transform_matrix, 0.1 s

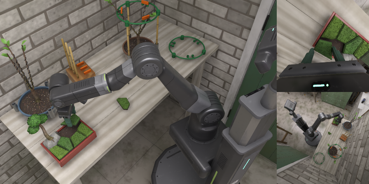R 329 565 89, 0 0 -100, -85 53 0, 61. Base. Camera -442 607 1062, 59 -30 -75, -47 -88 -2
matrix: -0.525 -0.851 0.001 0.329 -0.851 0.525 0.000 0.565 0.000 -0.001 -1.000 0.089; gripper: 0.061
base: 0.000 0.000 0.000

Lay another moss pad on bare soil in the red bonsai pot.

matrix: -0.525 -0.851 0.001 0.328 -0.851 0.525 0.000 0.566 0.000 -0.001 -1.000 0.073; gripper: 0.059
